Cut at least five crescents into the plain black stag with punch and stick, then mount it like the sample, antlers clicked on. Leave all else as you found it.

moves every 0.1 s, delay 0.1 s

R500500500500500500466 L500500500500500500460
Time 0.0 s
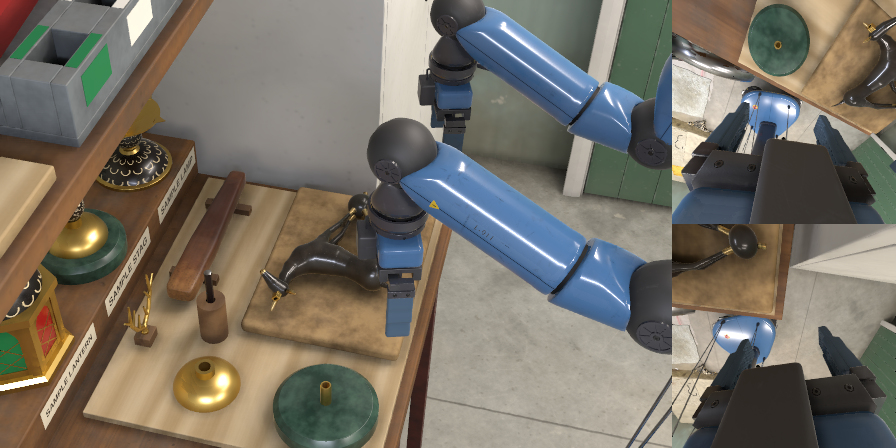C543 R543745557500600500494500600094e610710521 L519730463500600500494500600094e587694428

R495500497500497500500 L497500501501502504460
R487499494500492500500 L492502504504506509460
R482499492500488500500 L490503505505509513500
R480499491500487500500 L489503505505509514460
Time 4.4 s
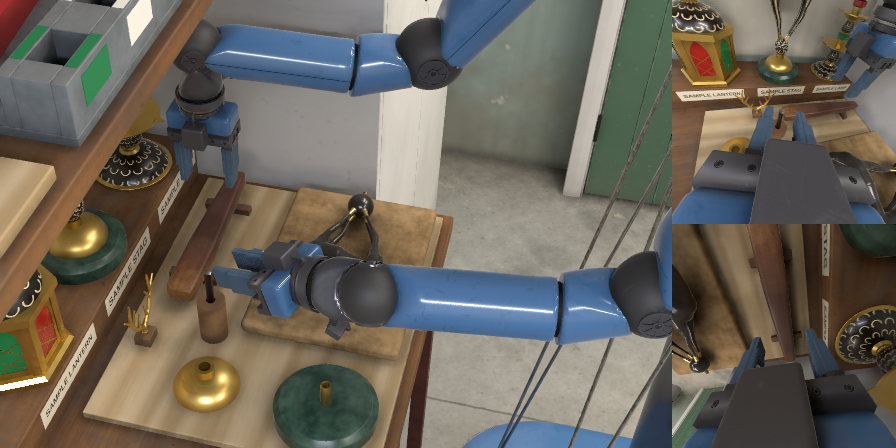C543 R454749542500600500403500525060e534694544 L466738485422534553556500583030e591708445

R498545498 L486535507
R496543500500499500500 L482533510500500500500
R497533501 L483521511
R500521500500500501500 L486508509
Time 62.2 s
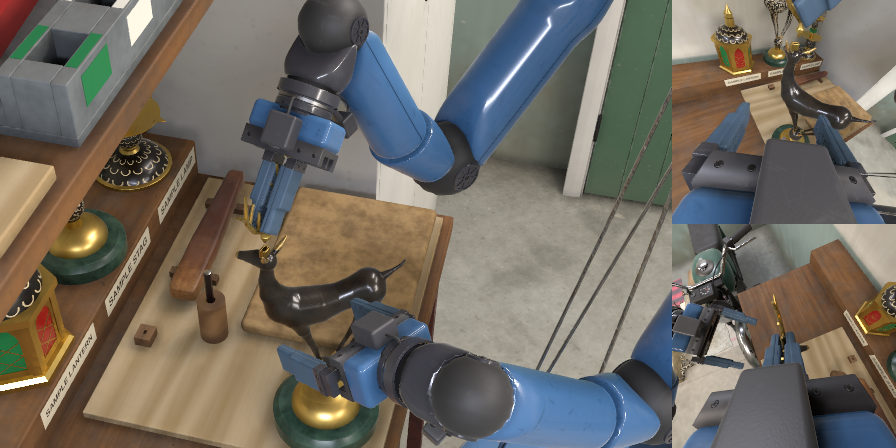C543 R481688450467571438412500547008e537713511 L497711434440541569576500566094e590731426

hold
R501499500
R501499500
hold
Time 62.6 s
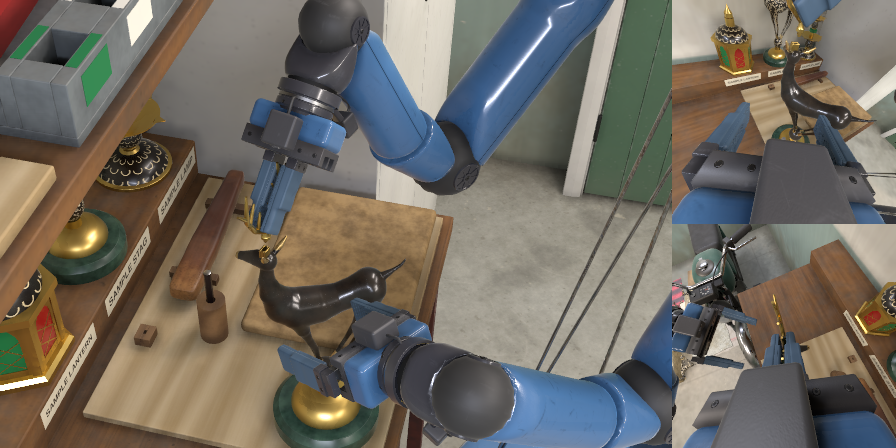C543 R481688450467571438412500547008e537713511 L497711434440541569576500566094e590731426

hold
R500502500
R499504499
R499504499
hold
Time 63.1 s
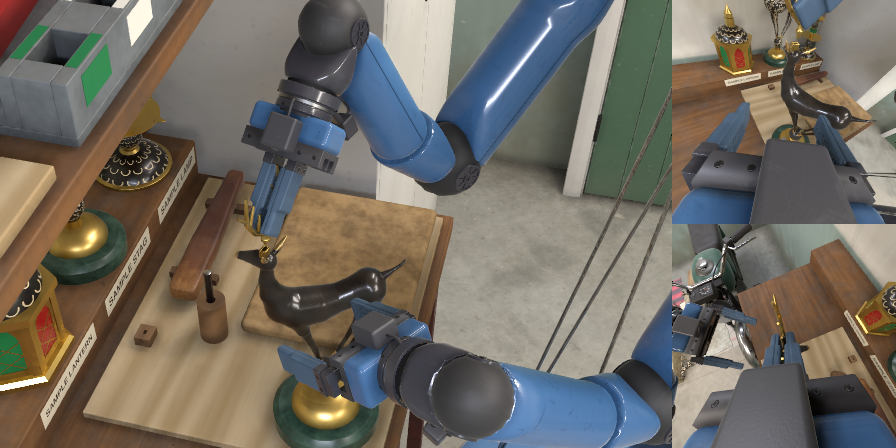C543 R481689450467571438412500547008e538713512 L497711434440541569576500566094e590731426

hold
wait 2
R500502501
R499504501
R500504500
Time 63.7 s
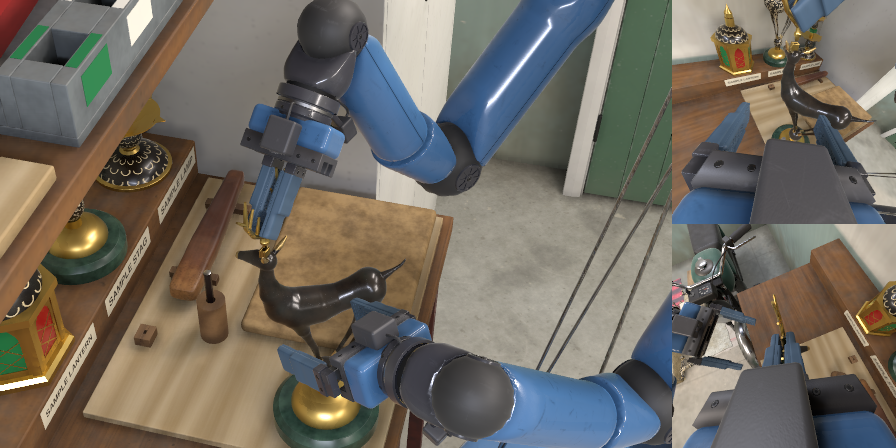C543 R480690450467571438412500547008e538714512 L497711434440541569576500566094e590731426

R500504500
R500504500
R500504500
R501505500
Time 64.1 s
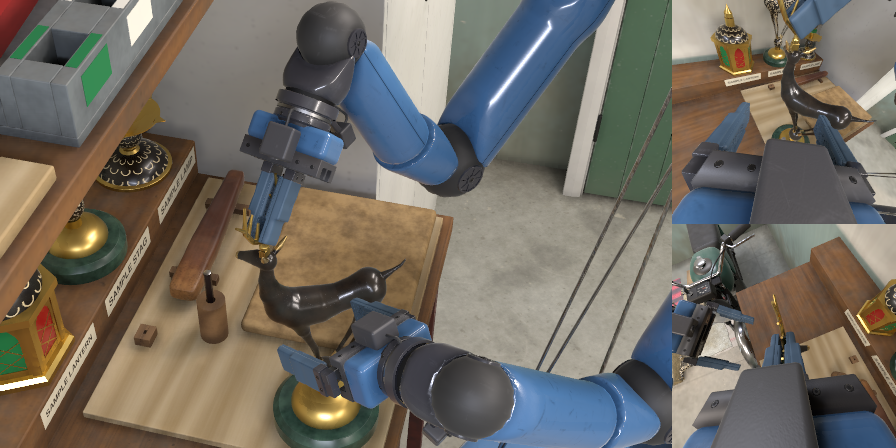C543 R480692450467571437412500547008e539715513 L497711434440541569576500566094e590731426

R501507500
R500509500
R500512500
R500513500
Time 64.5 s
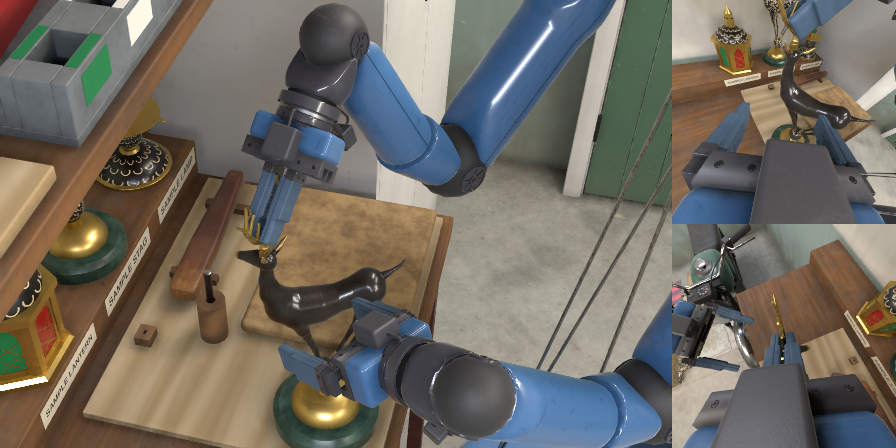C543 R480692450466569437412499547008e540716513 L497711434440541569576500566094e590731426

R500515500
R500517500
R499501500500500500500
R499501500501500499500
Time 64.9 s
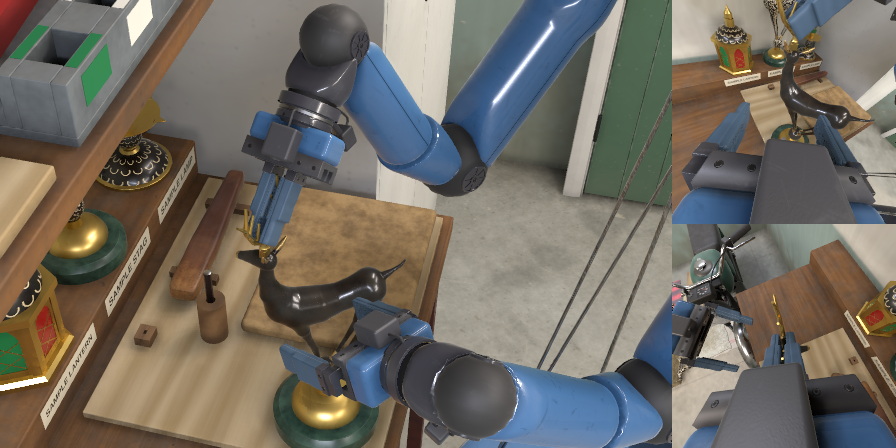C543 R480692450466570437412499547008e540715513 L497711434440541569575500566094e590731426

hold
hold
hold
hold
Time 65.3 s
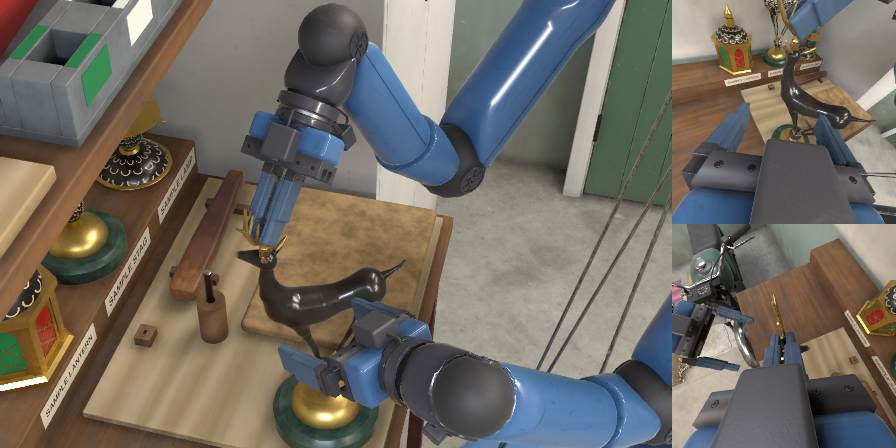C543 R480692450466570437412500547008e539715513 L497711434440541569576500566094e590731426

R500499501
R501498501
R501497501
hold
hold
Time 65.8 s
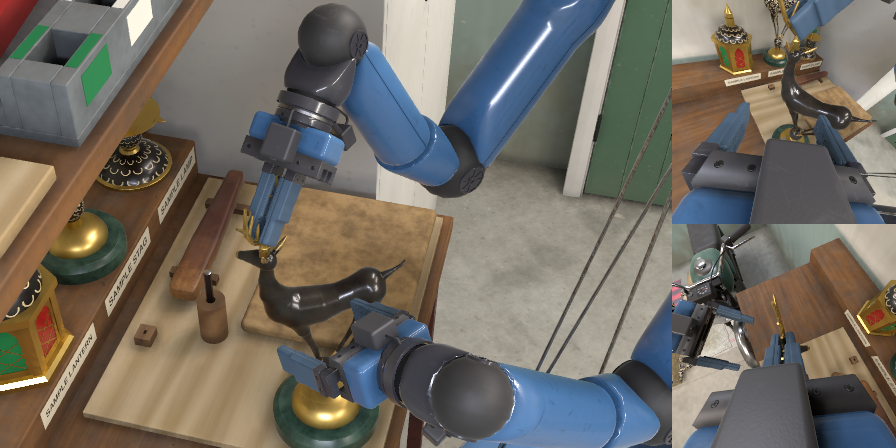C543 R480692450466570437412500547008e539715513 L497711434440541569576500566094e590731426

R501499501500500500500
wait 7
R501499500500500500524
hold
hold
hold
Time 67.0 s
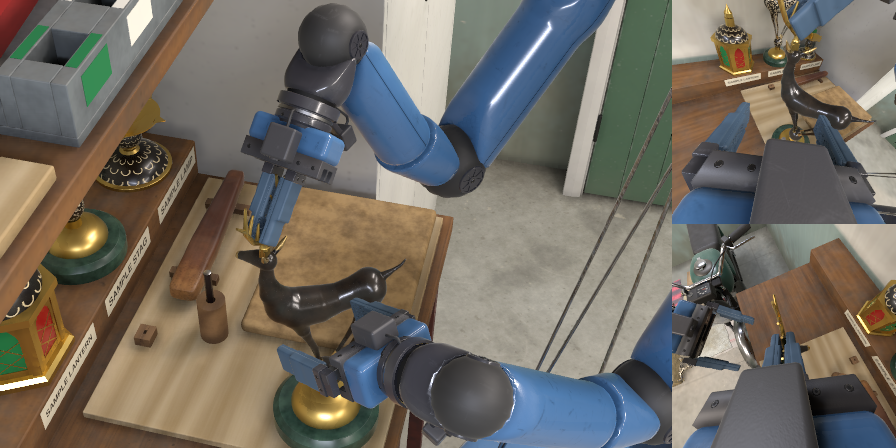C543 R480692450466570437412500547009e539715513 L497711434440541569576500566094e590731426

hold
hold
R501499502 L501500499
R504492509497500501500 L506500494
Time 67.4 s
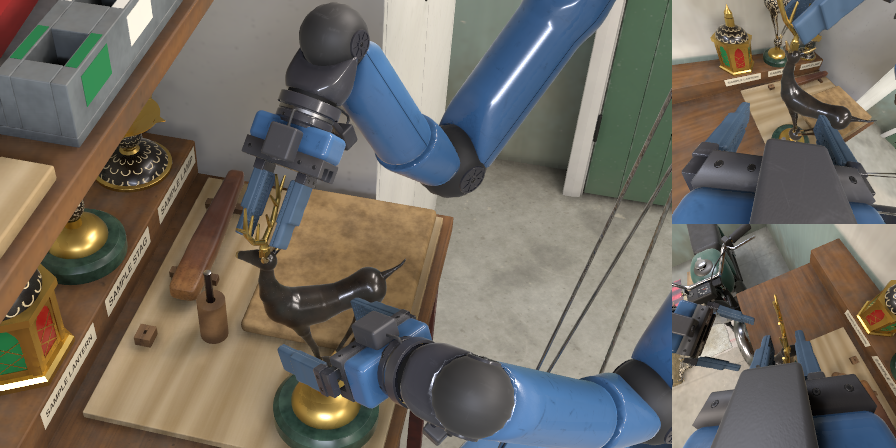C543 R481692450466570437412500547032e539715513 L497711434440541569576500566094e590731426

R508486517494500503518 L511500488
R513487525490500505500 L513499487
R515491530488500506500 L513499487
R517495532487499507500 L512500487
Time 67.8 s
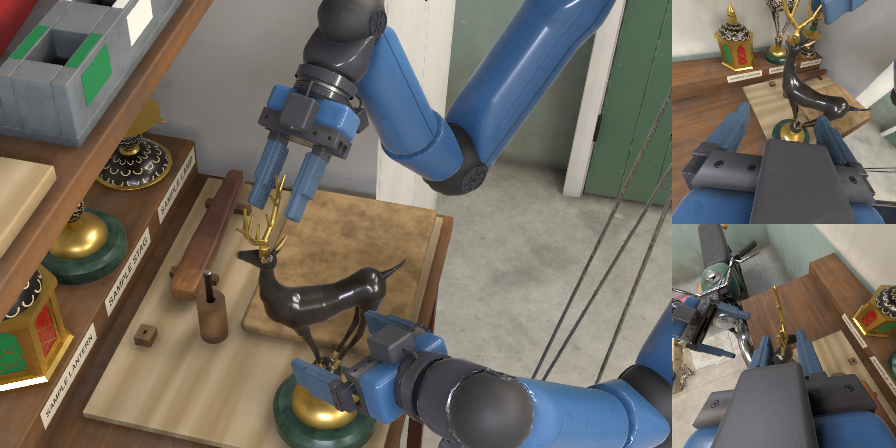C543 R485687458462560430412500547042e541719518 L501711429440541569575500566094e592732425

R517497533486499507500 L512500487
R517497533486500507500 L512500487
R515497529488500507500 L511499488
R509498517493500504500 L506499493
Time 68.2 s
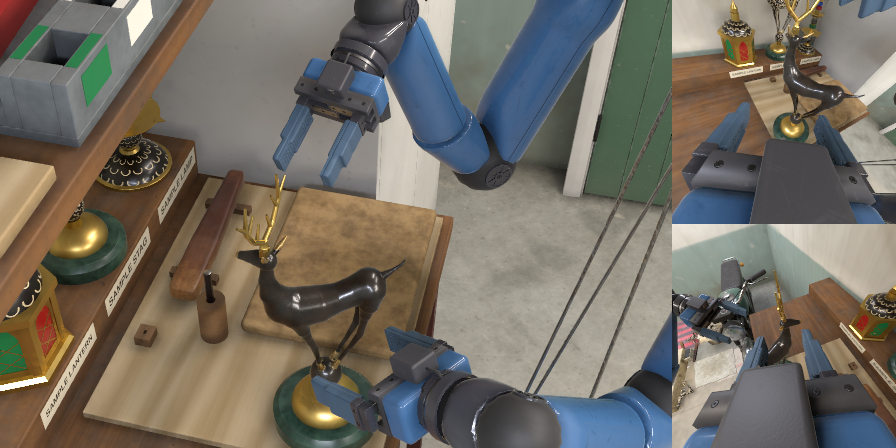C543 R492685473457540419412500547050e554729533 L507711423440541569575500566094e594732424

L502500498
hold
hold
hold
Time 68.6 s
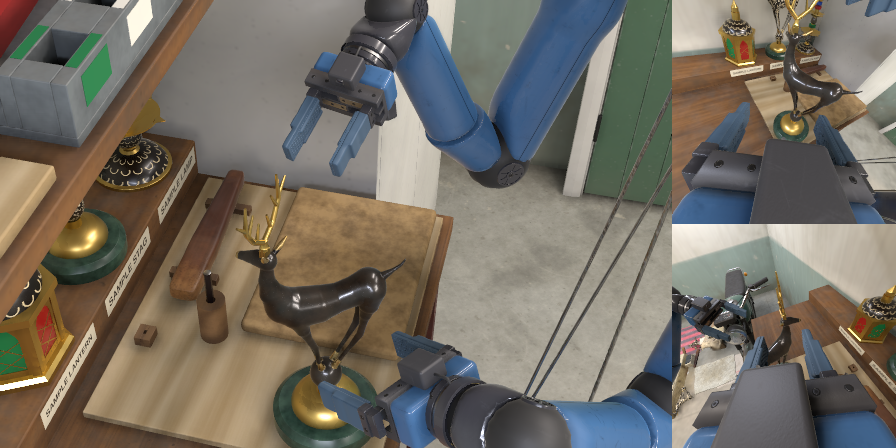C543 R494685475456536418412500547050e560732537 L508711422440541569575500566094e594732423

hold
hold
R501499500 L501498500
L500499500
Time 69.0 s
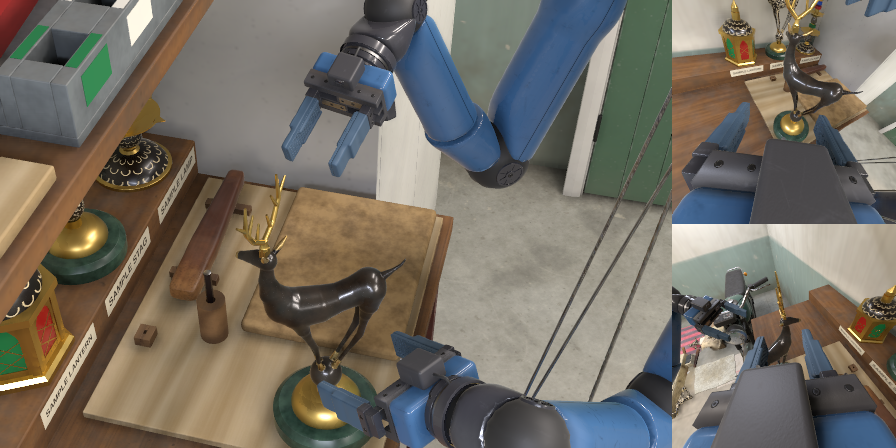C543 R494685475456536418412500547050e560732536 L508711422440541569576500566094e594732423

hold
hold
hold
hold
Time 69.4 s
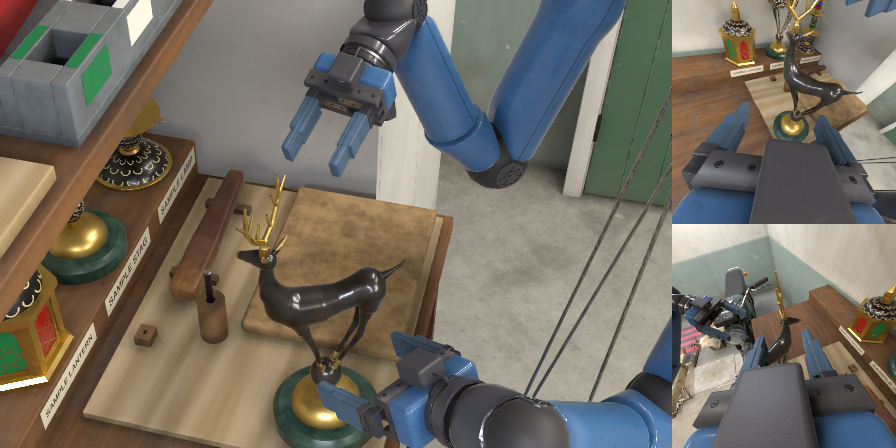C543 R494685475456536418412500547050e559732536 L508711422440541569576500566094e594732423

hold
hold
hold
hold
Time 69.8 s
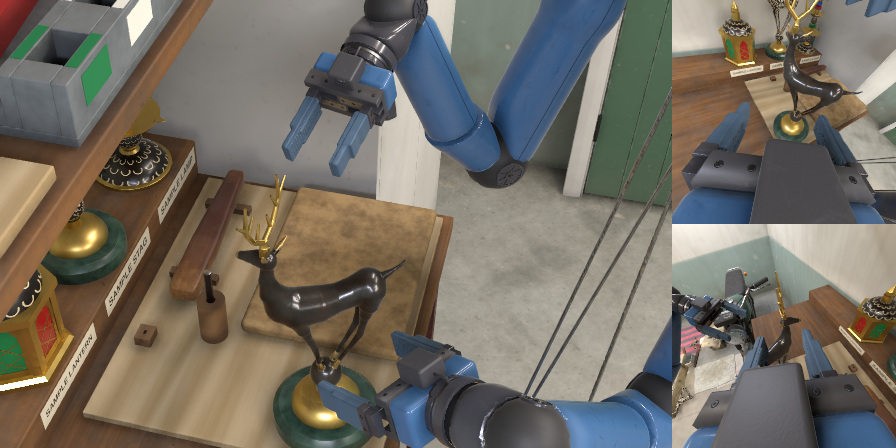C543 R494685475456536418412500547050e559732536 L508711422440541569576500566094e594732423

hold
hold
hold
hold
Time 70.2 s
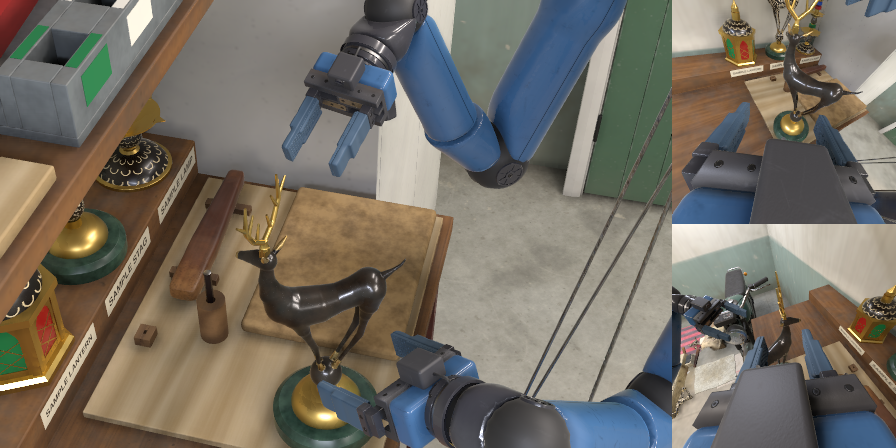C543 R494685475456536418412500547050e559732536 L508711422440541569576500566094e594732423

done
